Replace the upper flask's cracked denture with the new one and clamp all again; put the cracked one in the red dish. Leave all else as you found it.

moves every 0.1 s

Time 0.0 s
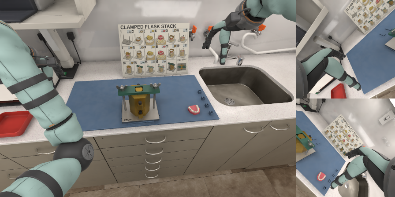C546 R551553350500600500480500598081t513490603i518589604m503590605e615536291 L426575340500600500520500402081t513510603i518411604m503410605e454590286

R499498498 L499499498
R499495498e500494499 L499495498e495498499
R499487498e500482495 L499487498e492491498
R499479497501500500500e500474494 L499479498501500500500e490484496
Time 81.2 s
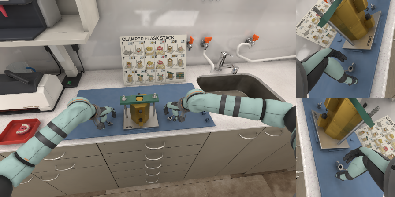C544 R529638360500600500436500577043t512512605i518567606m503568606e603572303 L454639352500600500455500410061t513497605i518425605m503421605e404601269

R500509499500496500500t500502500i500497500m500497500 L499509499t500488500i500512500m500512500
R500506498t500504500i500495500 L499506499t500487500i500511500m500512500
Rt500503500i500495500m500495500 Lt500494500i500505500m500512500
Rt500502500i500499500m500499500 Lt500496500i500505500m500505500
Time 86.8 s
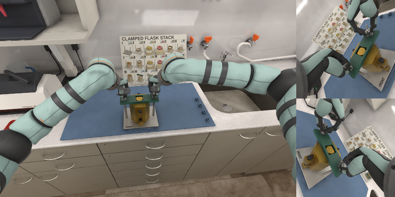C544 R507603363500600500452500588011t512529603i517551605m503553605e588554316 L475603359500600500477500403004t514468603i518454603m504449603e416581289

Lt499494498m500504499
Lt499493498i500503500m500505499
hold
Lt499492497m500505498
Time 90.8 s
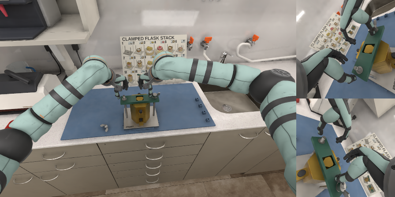C544 R498604370499600502444497583052t512505604i518569605m503569605e580558320 L472604367502600504463504407048t513491604i518431605m503430605e417581290

R513498525t503504500 L514498523
R527498514 L528498512
R530498497t498504500 L530497495
R526499481 L524497479
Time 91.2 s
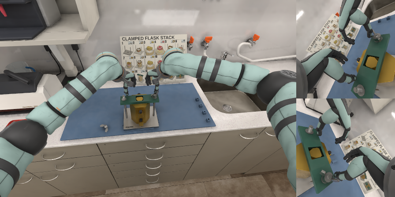C544 R506604375498600502444497583046t517510604i518569605m503569605e584557317 L480604372501600503463503407048t513491604i518431605m503430605e426578292

R510500471t495500500 L507498471
R492499469 L490499470
R476499480t499497500 L475499482
R468499495t501496500 L467499497
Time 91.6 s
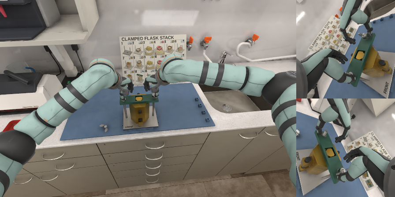C544 R502604366498600503444497583048t508509604i518569605m503569605e586557317 L476604362501600504463505407048t513491604i518431605m503430605e417582289

R473499512t503497501 L474499514
R484498524t505501501 L487499526
R503498527 L505499526
R520498522t502506500 L521498520
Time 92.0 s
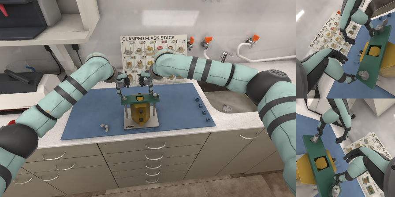C544 R500604375499600502444498583051t515506605i518569605m503569605e579558319 L474604372502600503463504407048t513491604i518431605m503430605e421579291

R529498506t500505500e518496494 L530497504
R530498489t498504500 L530497487
R518499476t497502500 L516498475
R501499469500499500500t496499500 L499498469
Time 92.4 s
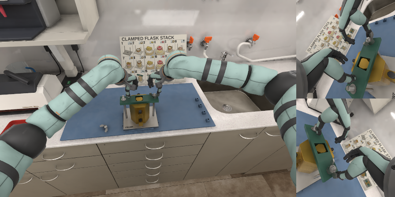C544 R508604370498600503444496583043t513514605i518569605m503569605e587557316 L482604366501600504463504407048t513491604i518431605m503430605e424580292

R486499475t498497500 L482498476
R477499487t500496500 L471499488
R476498498t502495500 L473500504
R480498506 L481499516
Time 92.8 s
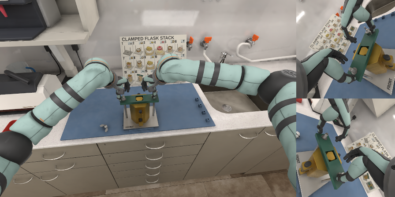C544 R501604367498600503443497582051t509506604i518569605m503569605e585557318 L473604365502600504463504407048t513491604i518431605m503430605e416582289

R488499509t505501500 L493498520
R493498510t505504500 L502498517
R497498508t504506500 L507498511
R499498506t503508500 L507498507
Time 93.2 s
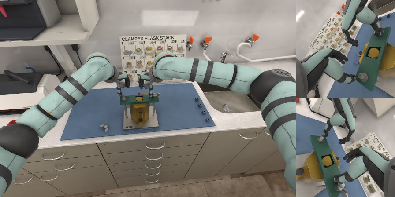C544 R498604370498600502444497582054t514502604i518569605m503569605e580558319 L473604371501600503463504407048t513491604i518431605m503430605e420579291

R499498504t501510500 L504499502
Rt500511500 L501499500
Rt498511500
Rt498510500
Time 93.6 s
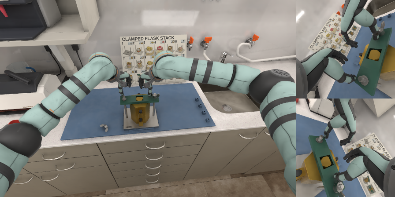C544 R498604371498600502444497583048t516509604i518569605m503569605e580558319 L475604372501600504463504407048t513491604i518431605m503430605e422579292

Rt497508500
Rt496506499
Rt495505499
hold
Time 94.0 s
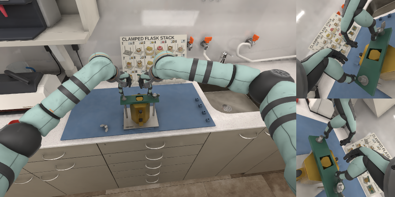C544 R498604371498600502444497583044t515513604i518569605m503569605e580558319 L475604372501600504463504407048t513491604i518431605m503430605e422579292

Rt495502500
Rt495500500
R501498498t495500500 L498498497
R502498492t494499500 L494498493
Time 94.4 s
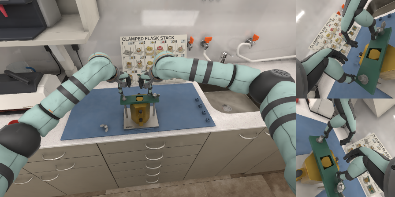C544 R498604370498600503444497583043t513513604i518569605m503569605e580558319 L474604371502600504463504407048t513491604i518431605m503430605e422579292

R502498489 L492499492
Rt496497500 L495499494
R500498497t501497500
Rt503497500
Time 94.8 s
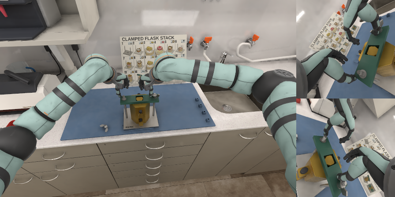C544 R498604368498600503444497583046t509511604i518569605m503569605e581558319 L472604370501600504463504407048t513491604i518431605m503430605e419580290

Rt504498500
hold
hold
hold
R499490497
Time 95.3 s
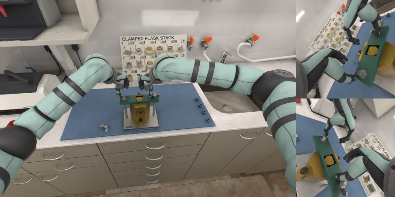C544 R498604368498600503444497583047t513509604i518569605m503569605e581557319 L472604370501600504463504407048t513491604i518431605m503430605e419580290

R499481496 L500498499
R502475493500501500500 L503498502
R508473490500502500500 L506498505
R524477487499505499500 L507498504
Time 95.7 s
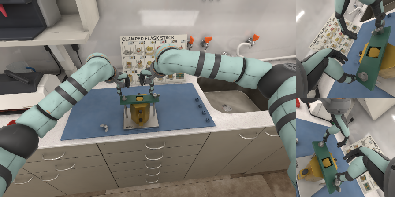C544 R500594366498600503445496583048t513509604i518569605m503569605e584552318 L474604371502600504463504407048t513491604i518431605m503430605e421579291

R539484484499507499500 L507499502
R544486482499508499500 L505498500
R545487482498509499500 L501498498
R542488483498508499500 L494499496
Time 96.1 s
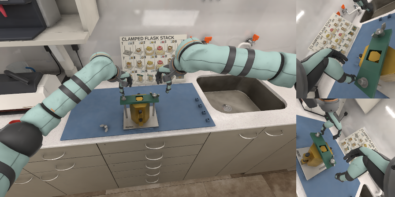C544 R516589359499600502454498589048t513509604i518569605m503569605e599545309 L476604372501600504463504407048t513491604i518431605m503430605e422578292

R537489485498507499500 L489499494
R528492489498506499500 L492498495
R518494492499504499500 L496499497
R509496496
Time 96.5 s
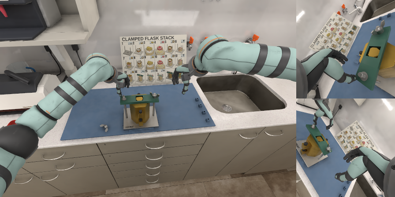C544 R531585354500600500463499593048t513509604i518569605m503569605e608541301 L473604371501600504463504407048t513491604i518431605m503430605e420579291

hold
hold
hold
hold
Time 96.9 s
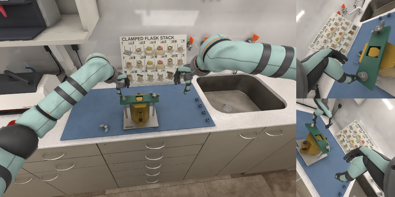C544 R532585354500600500464500593048t513509604i518569605m503569605e609541300 L473604371501600504463504407048t513491604i518431605m503430605e420579291

hold
R499498497 L499498498
L499498498
hold
hold
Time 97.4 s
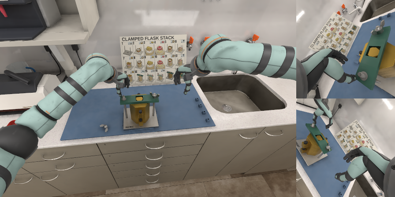C544 R532585353500600500464500593048t513509604i518569605m503569605e609540301 L473604371501600504463504407048t513491604i518431605m503430605e419579291

L497491499
L495483499
L493476497
L490473493500498500500
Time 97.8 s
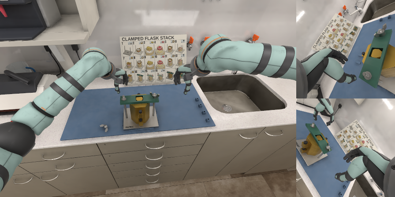C544 R532585353500600500464500593048t513509604i518569605m503569605e609540300 L471598371501600504463504407048t513491604i518431605m503430605e418576291

L484477481499495500500
L477483469499493500500
L474485463498491500500
L474486462498491500500
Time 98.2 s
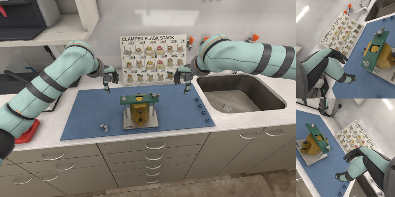C544 R532585353500600500464500593048t513509604i518569605m503569605e609540300 L464591361501600503471504404048t513491604i518431605m503430605e407576287

L476488465498492500500
L479490469497493501500
L484491476498495501500
L490494484498496500500
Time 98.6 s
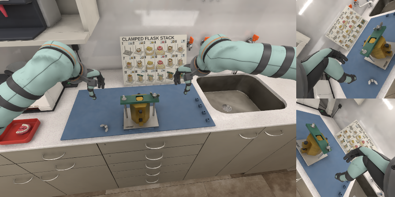C544 R532585354500600500464500593048t513509604i518569605m503569605e609541301 L454586348500600502482502402048t513491604i518431605m503430605e396573281

L495497492
L498498497
hold
hold
hold
